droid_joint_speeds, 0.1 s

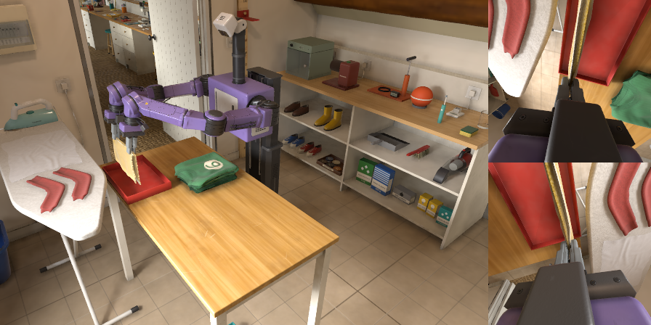R joints 83 24 118 70 -67 -129 -4, 640 -152 1012, 20 0 -98, 98 0 20, 7. L joints 95 7 100 56 -62 -116 -3, 638 22 1014, 21 0 -98, -98 0 -21, 8. Torso joints 701. Base. Camera 1084 1422 1763, -52 -69 -50, -80 60 0

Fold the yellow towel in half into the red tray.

[0.00, 0.00, 0.00, 0.00, 0.00, 0.00, 0.00, 0.94, 0.00, 0.00, 0.00, 0.00, 0.00, 0.00, 0.00, 0.92, 0.000, 0.000, 0.000, 0.00]
